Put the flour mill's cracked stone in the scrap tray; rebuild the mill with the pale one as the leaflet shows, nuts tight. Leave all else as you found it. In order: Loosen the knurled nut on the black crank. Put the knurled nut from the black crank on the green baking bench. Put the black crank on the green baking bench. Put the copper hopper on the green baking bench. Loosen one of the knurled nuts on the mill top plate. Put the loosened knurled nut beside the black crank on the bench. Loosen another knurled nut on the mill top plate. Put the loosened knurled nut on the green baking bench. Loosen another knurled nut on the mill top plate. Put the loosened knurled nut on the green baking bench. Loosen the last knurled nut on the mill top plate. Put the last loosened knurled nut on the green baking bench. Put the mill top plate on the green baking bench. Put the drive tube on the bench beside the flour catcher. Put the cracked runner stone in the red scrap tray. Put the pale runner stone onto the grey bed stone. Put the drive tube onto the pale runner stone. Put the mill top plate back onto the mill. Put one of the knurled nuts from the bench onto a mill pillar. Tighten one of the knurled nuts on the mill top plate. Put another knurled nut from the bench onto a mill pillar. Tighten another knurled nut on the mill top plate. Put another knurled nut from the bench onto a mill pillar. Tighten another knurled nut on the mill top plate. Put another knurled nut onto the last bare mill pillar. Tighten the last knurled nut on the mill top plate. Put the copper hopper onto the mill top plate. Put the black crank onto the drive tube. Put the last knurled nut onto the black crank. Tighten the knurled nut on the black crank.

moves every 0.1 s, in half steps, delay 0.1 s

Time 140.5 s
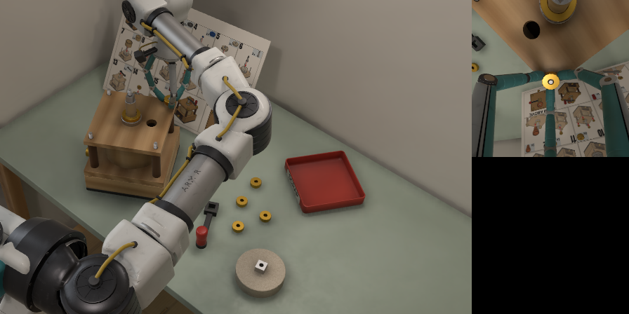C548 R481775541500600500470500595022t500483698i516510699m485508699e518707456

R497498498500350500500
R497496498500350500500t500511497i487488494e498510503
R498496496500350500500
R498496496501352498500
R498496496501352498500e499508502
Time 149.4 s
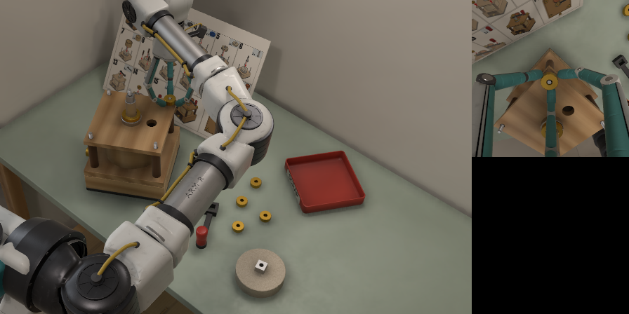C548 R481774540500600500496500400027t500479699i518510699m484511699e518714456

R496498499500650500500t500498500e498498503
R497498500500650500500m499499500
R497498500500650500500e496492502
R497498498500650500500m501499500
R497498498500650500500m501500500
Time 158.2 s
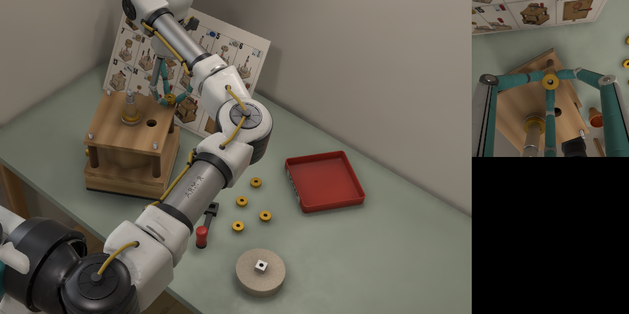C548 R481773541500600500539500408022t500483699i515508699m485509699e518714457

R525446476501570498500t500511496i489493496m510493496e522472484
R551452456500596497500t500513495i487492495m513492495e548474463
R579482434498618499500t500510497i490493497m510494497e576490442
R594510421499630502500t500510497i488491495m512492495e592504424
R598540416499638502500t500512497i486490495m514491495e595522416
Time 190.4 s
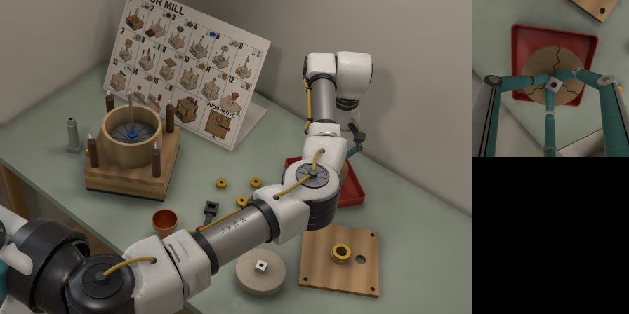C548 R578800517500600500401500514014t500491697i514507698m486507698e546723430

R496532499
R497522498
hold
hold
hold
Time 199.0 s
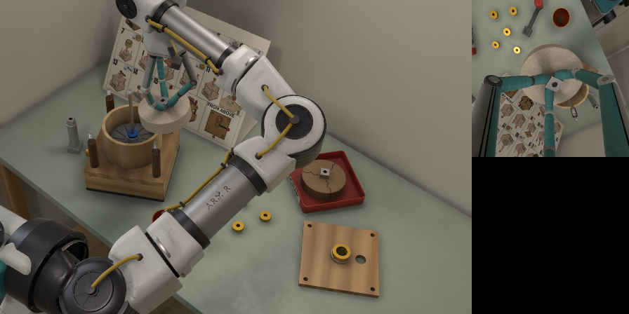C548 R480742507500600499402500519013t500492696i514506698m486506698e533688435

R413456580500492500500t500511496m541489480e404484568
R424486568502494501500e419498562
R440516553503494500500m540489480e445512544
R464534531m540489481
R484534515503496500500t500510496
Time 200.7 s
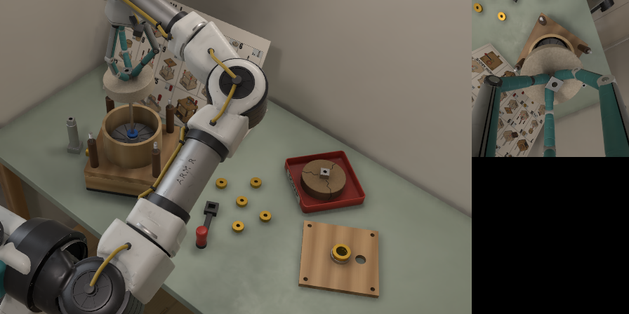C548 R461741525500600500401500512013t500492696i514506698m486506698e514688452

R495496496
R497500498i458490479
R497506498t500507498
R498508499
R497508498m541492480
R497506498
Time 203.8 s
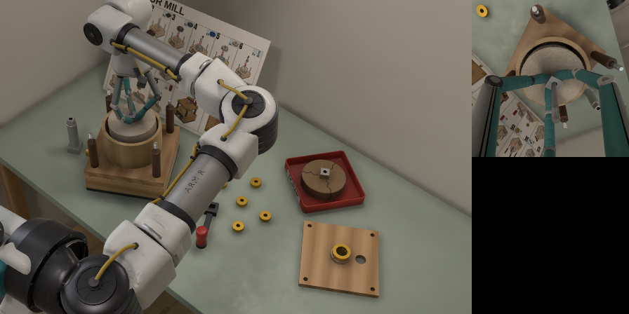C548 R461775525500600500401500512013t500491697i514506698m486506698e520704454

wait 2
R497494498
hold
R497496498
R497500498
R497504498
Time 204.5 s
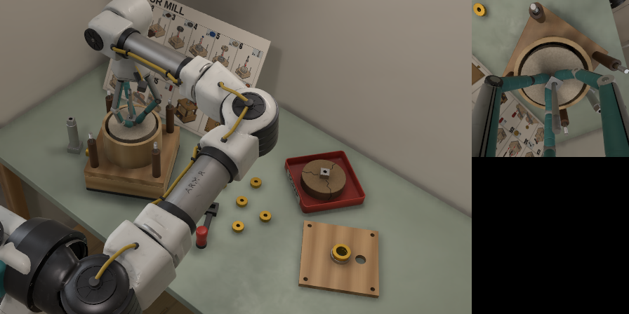C548 R461777525500600500401500512013t500491697i514506698m486506698e520705454

R496506499
R496506499
R496506499
R496506499
R497506498
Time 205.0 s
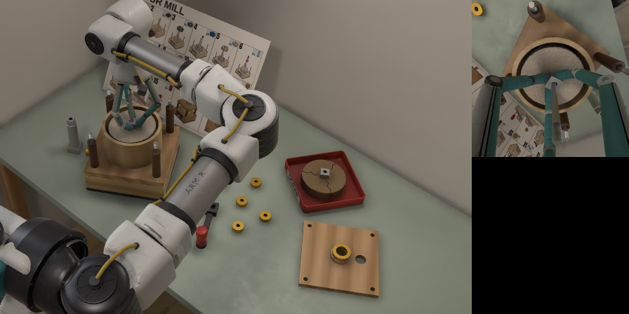C548 R461779525500600500401500512013t500491697i514506698m486506698e520707454

R497506498
R497506498
R496506499
R496508499
R496508499
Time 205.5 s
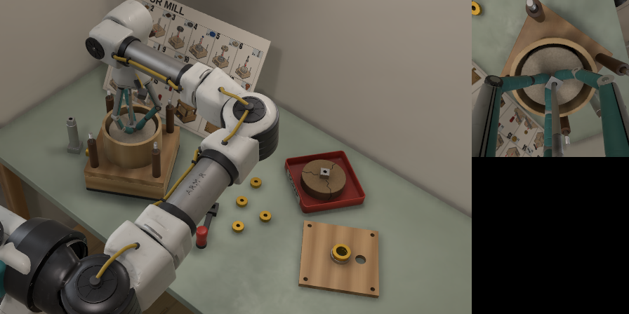C548 R461782525500600500401500512013t500491697i514506698m486506698e521708454

R497508498
R497504498
hold
R497494500
hold
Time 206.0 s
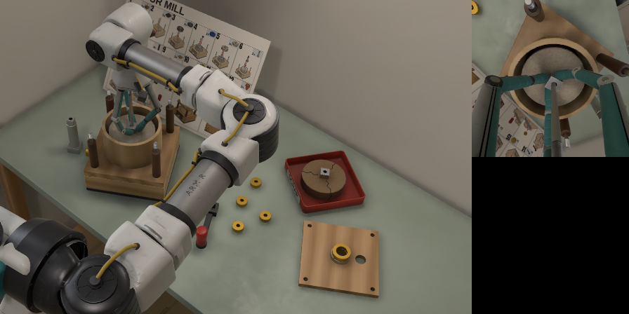C548 R461783525500600501401500512013t500491697i514506698m486506698e521709454

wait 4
R497498498t500503499i477492491m522493491
Rt500501500i498499500m502500500
Rt500499500i501501500m500501500
Rt500499500m499502500
Rt500498500i501502500
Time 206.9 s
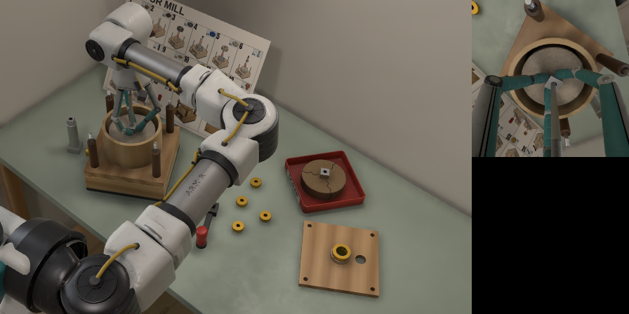C548 R461783525500600500401500512017t500490698i516506699m483506699e521709454

Rt500498500i501502500m499502500
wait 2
R498488499t500494500i504502500m497502500
R498466499t500491501i503502500m496503500
R497434500t500492501i502502500m497503500
R497404500t500495501i500502501m500502501
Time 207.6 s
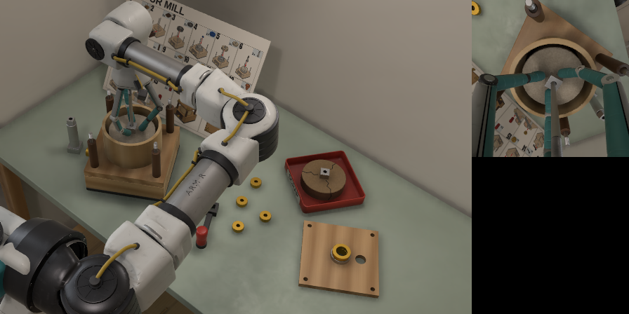C548 R461781525500600500401500512029t500482698i520510699m480510699e521708454

R496380499e482440497
R497360498i500501500e479432494
R487354500t500497500i502501500m499501500e467426498
R466360509e447432508
R434398521e422448527
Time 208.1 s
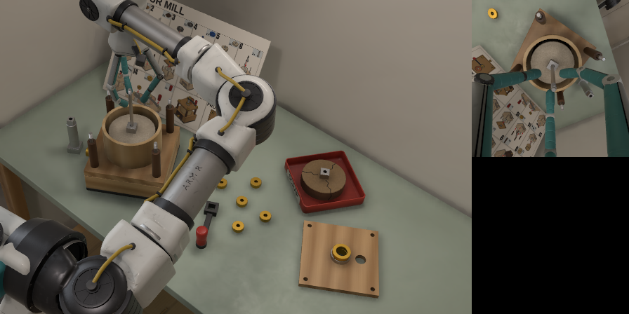C548 R461756525500600501401500512034t500476699i520512699m479512700e517696453

R399460532e405478544
R377522540e399510552
R372564544e399532554
R379588542e406544549
R392604534
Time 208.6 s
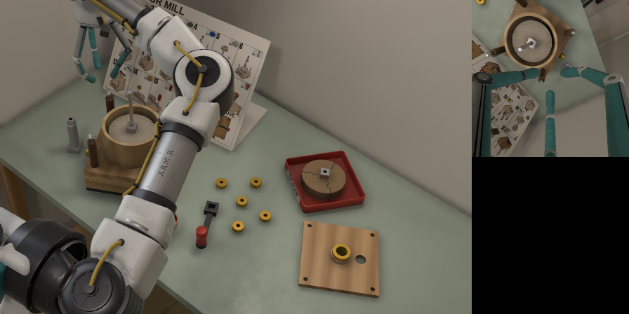C548 R441749532500600500401500512038t500474699i522512700m478513700e498691461

R412614527
R434620521
R455614514e470562520
R470602507e478552516
R482584504
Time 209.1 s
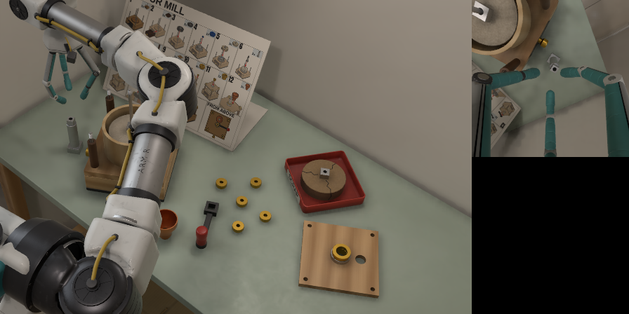C548 R423774538500600500401500512038t500474699i522512700m478513700e484704469

R490566500
R496546499
hold
R500508497
hold
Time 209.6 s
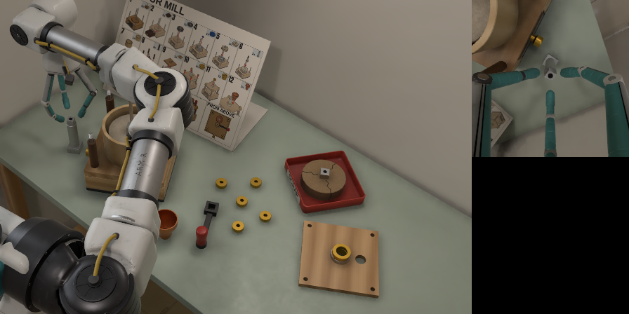C548 R421788539500600500401500512038t500474699i522512700m478513700e483711470

hold
hold
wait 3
R501498498
hold
hold
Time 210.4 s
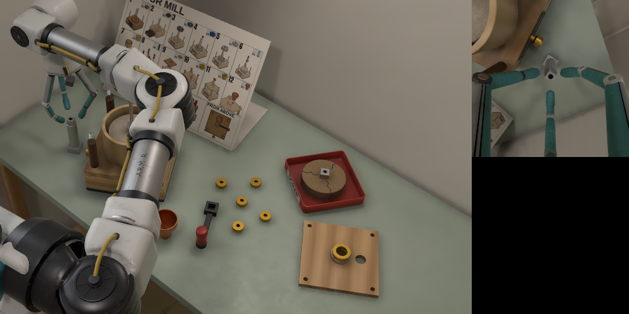C548 R421788539500600500401500512038t500474699i522512700m478513700e483711470

hold
R500514497
R504530495
R504542495
R502544497
R500538497
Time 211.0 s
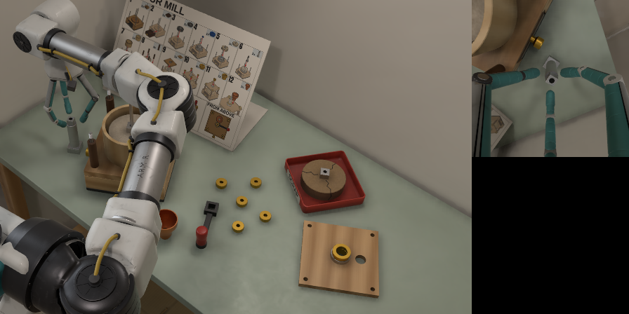C548 R422792538500600500401500512038t500474699i522512700m478513700e484714470

R498530499t500502500i498499500m503499500
R498516499t500507500i493496500m507496500
R498506499t500511500i490494500m510494500
Rt500510500i496497500m504497500
Rt500504501i499500500m500500499
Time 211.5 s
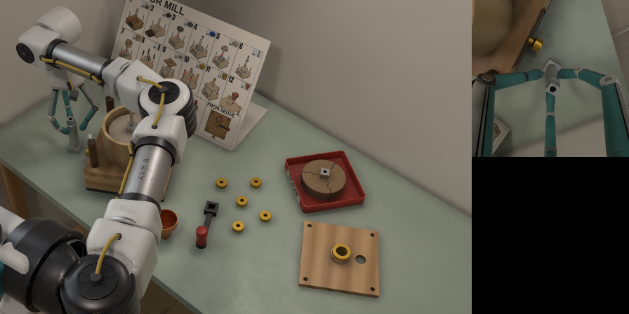C548 R422798538500600500401500512024t500482699i516509700m484509700e484717470

Rt500502499i494497498m506497498
Rt500509496i483490493m518490493
Rt500517493i474485489m527485489
Rt500520492i471485487m529485487
hold
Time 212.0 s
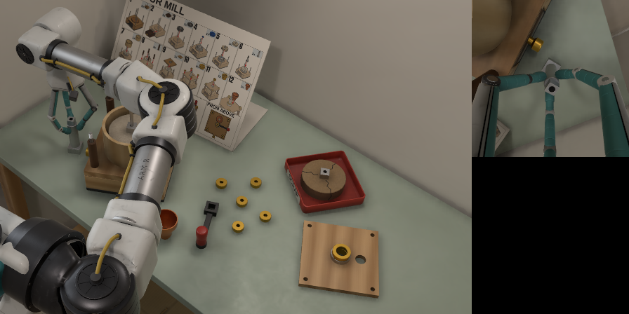C548 R422798538500600500401500512018t500487698i515507699m485507699e484717470

R498494499t500515495i475488490m525488490
R498480499t500511496i479490492m521490492
R498460499m521489492e496476499
R498432499500498500500i478491492e494460498
R498406499
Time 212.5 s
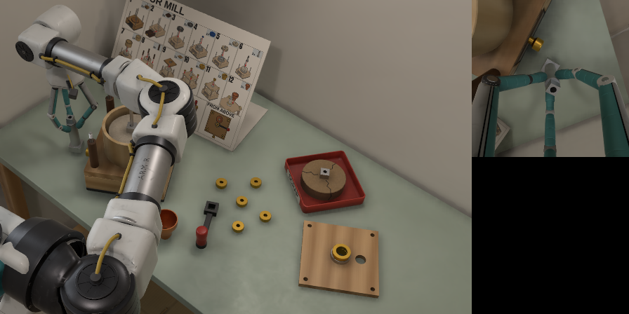C548 R422796538500600500401500512017t500487698i515507699m485508699e484716470

R500382497t500513495i476489490m524488490
R500364497498498499500t500515495i473487489m527487489
R502352497t500517494i471485487m530485487e480428487
R506348495e479424484
R520348490500498500500i470485487m530486487e492424481
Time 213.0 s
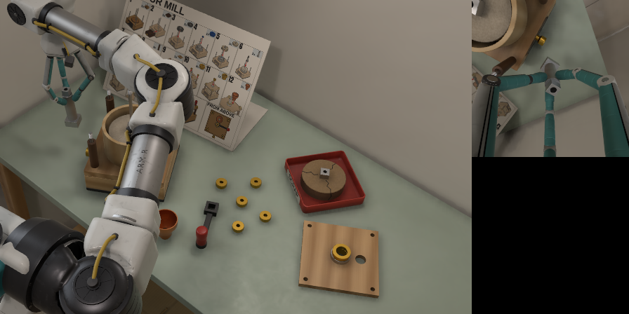C548 R422771539500600500401500511017t500488698i514507699m485507699e482703469

R536354485e507434478
R558362479500498500500e526436472
R576374469
R595390464500498500500e566444459
R607408460e574442451
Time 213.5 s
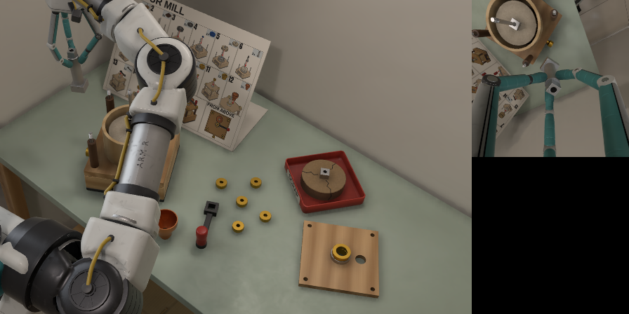C548 R431741535500600500400500510017t500488698i514508699m485507699e486688463

R611430458498498499500e576450449
R604450461498498499500m531488487e575470454
R591474466e570490463
R573496472e562502471
R547516480e549516482
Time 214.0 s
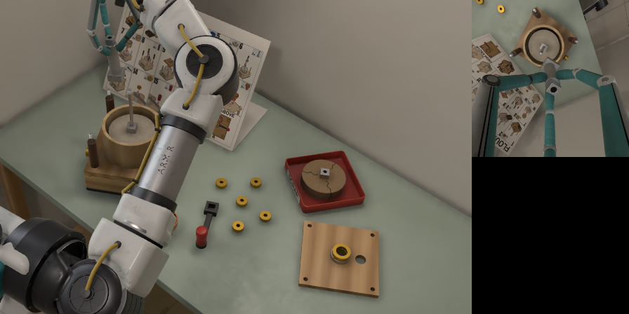C548 R454726527500600500400500508017t500488698i515507699m486507699e503678453

R523526490e530518493
R505520496
R498508499t500515495
hold
hold
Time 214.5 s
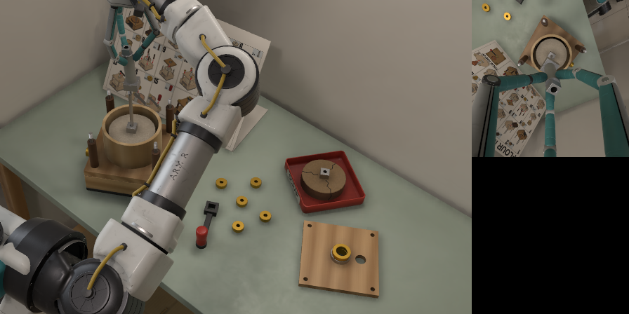C548 R461730525500600500400500508017t500488698i515507699m486507699e509680450

hold
R498498499500498500500
R496498499
R496502499
R492504501
R490508500i469486486m531487486
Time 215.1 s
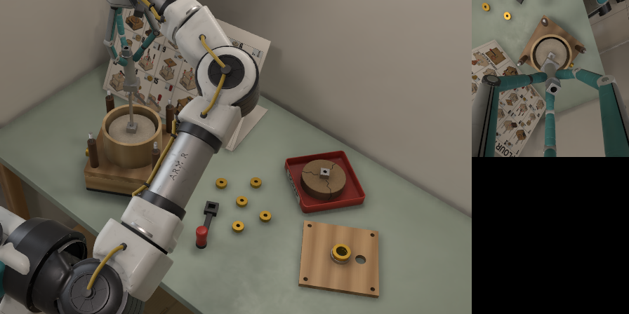C548 R461731525500600500400500507017t500488698i515507699m486507699e509680450

R490510500
R493510500
R494510501
R496510499
R497512498
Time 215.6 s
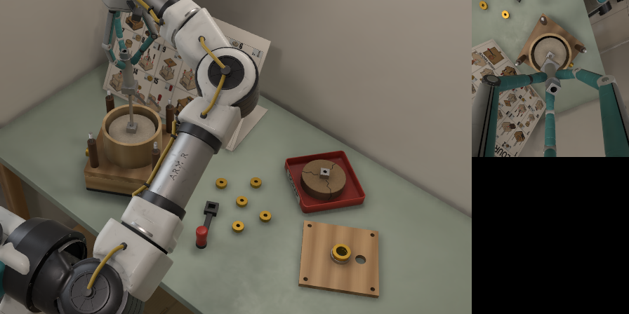C548 R460733525500600500400500507017t500488698i515507699m486507699e509682451

R497510498
R497510498
R496510499
R496512499
R498512499t501514496i468486486
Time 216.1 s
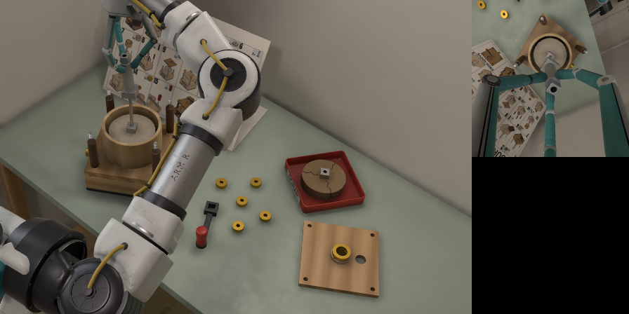C548 R459736525500600500400500507017t500488698i515507699m486507699e510683451

R498510499
hold
R496502499
hold
hold
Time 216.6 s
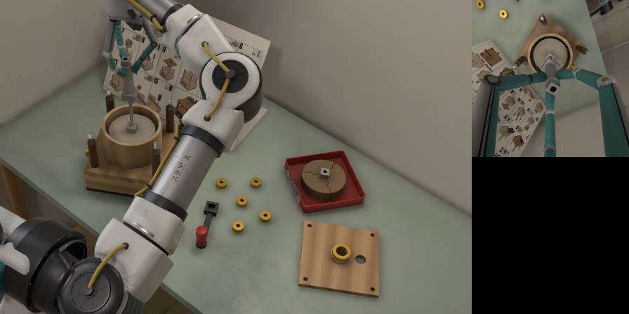C548 R460738525500600500400500507017t500488698i515507699m486507699e511684451

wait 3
R496496499
hold
hold
R496498499
R496498499
hold
hold
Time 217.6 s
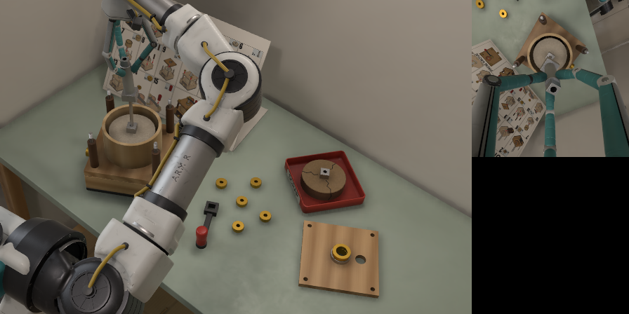C548 R459738525500600500400500507017t500488698i515507699m486507699e511684452

R498514499
R501532498t501514495i467487485m532487485e512516501
R504556498e520526500
R504570498e522536504
R501576498e521540506
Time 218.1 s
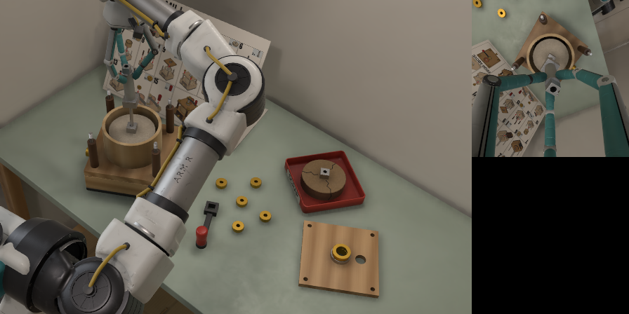C548 R460745525500600500400500507017t500488698i515508699m486507699e512686452

R500572500e518538506
R498558499e516528502
R497544498
R497524498
hold
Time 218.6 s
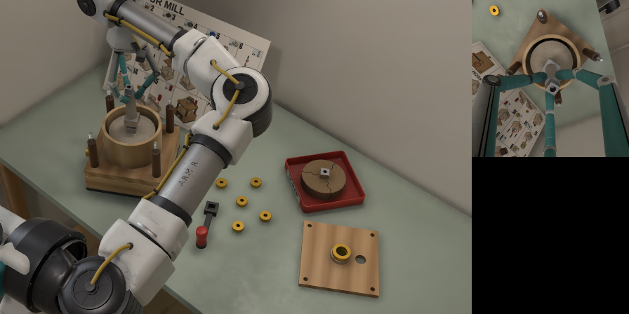C548 R460758525500600500400500507017t500488698i515508699m486507699e516693452

hold
hold
hold
R497498500500498500500
R497500500t501513496m532488486
R497504500
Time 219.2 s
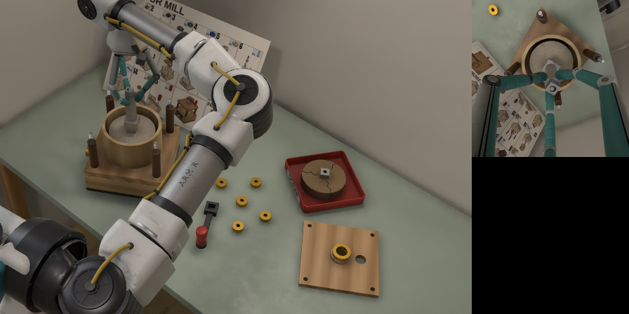C548 R460760525500600500400500507017t500488698i515508699m486507699e516694453

R496508499
R497510498
R497512498
R498514499
R497498500
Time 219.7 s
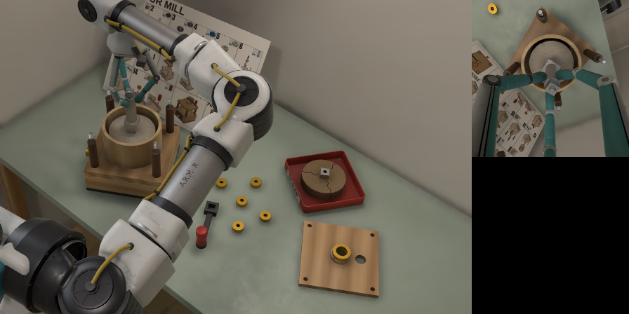C548 R460761525500600500400500507017t500487698i514507699m486507699e517695453

R497496500
hold
hold
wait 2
R496498499500496500500
R497500500500488500500
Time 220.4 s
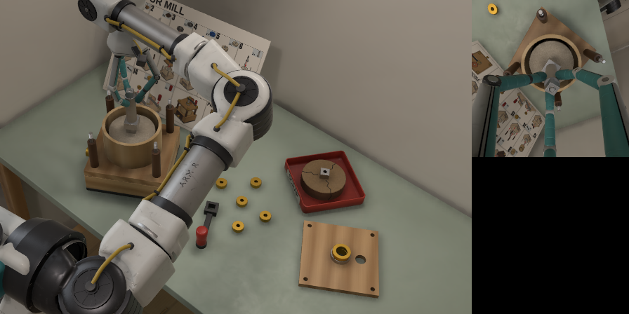C548 R460761525500600500400500506017t500487699i514507699m486507699e516695453

R496500502500482500500
R494500501
R493500500501500498500
R494500498501516498500
R495500496500526500500
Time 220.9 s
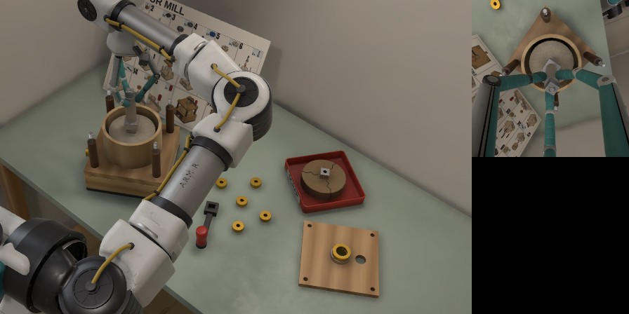C548 R460761525500600500400500500017t500487699i514507699m486507699e516696453

R496500495500528500500
R498500496500520500500
R498498496500506500500
R500496497500490500500
R501498498500476500500
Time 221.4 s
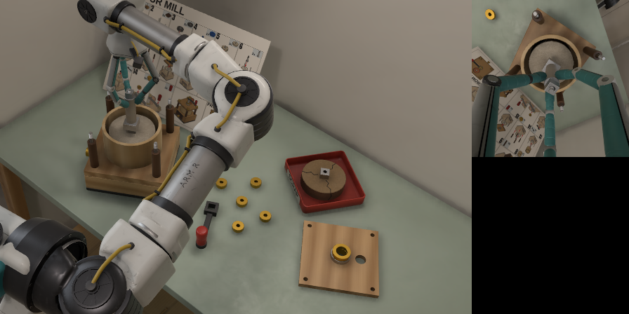C548 R460761525500600500401500513017t500487699i514507699m486507699e517695453

R502500501500472500500
R502500501500476500500
R500500503500488500500
R498500503500506500500
R496500502500520500500
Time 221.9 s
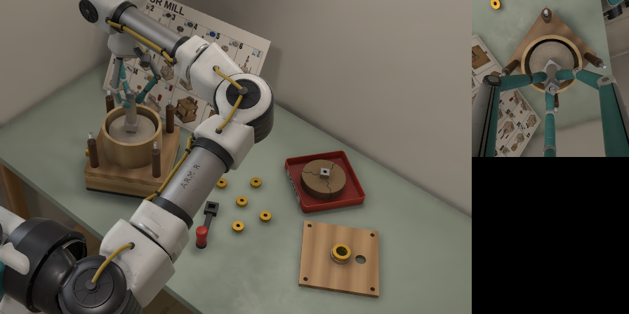C548 R461761525500600500400500498017t500487699i514508699m486507699e517697453

R495500504501528498500
R494498501501524498500
R496500499500506500500
R497500498500490500500
R497500498
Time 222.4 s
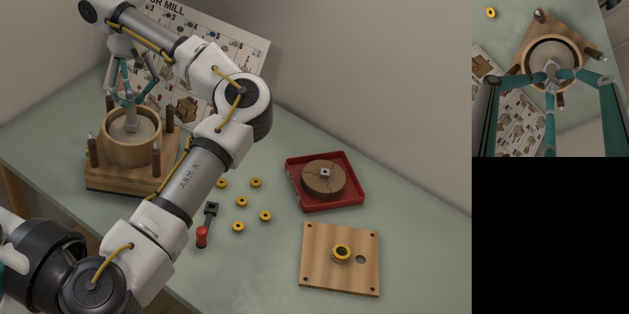C548 R460762525500600500401500511017t500487699i515507699m486507699e517696453

hold
hold
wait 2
R498500499
R497504498
R496510499
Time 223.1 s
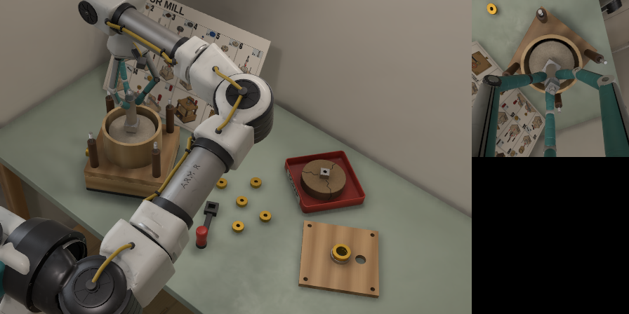C548 R460762525500600500400500507017t500487699i515507699m486507699e517697453

R496512499
R497512500
R498510499
R498508499
hold
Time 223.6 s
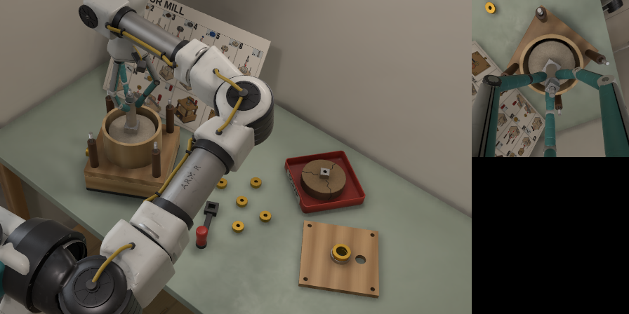C548 R460764525500600500400500507017t500487699i515507699m486507699e517698453

R497498500
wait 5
R497500498t501511496i473490489m526490489
Rt500504499i490496497m510496497
Rt500499500i501500500m499500500
Rt500499500i501501500m499501500
Rt500498500i501501500m499501500
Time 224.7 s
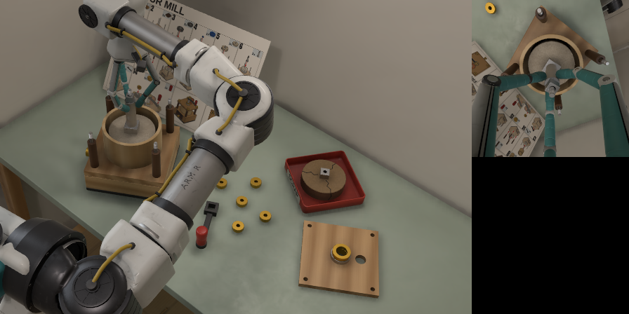C548 R460764525500600500400500507020t500486699i516508699m485508699e517698453

Rt500498500i501501500m499501500
Rt500498500i502501500m499501500
hold
R498494499t500497500i501501500m499501500
R498474499t500494500i502502500m497502500
R498448499t500496500i500501500m499501500
R498412499500502500500t500493500i505504500m494504500
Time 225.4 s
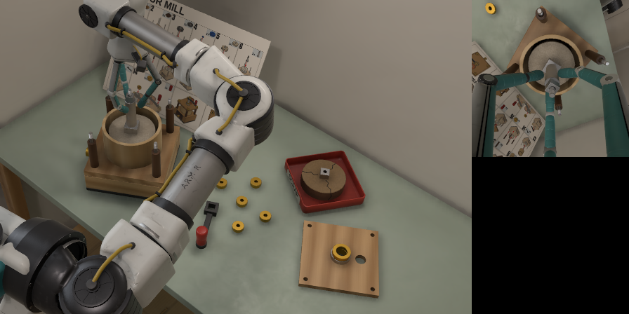C548 R461763525500600500400500507028t500480699i519510699m482510699e517698453

R505390494500504500500t500489500i509506500m490506500e487448488
R540400477500512500500t500486500i512508500m487508500e516450469
R581430456500518500500e556468445
R616480439500524500500e591500428
R632524431500526500500e606524419
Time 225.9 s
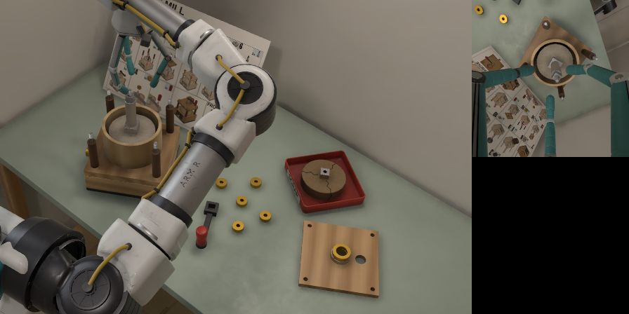C548 R466745522500600500401500513059t500464699i531518700m469518699e520689448

R633554430500526500500e606538415
R630566430498524499500e598540409
R628568433498524499500e586542409
R626568432498526499500e579544404
R626572432498526499500e573550402
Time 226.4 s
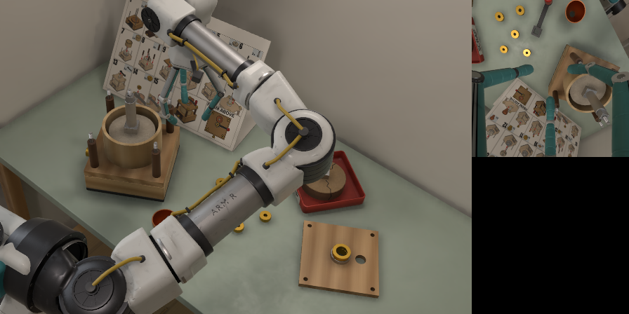C548 R496754507500600501405500531062t500463699i532519700m467519699e542695428

R629572432498526499500e567550398
R628572433500526500500e557552400
R628570433500526500500e550548397
R627570430498526499500
R627570430498526499500
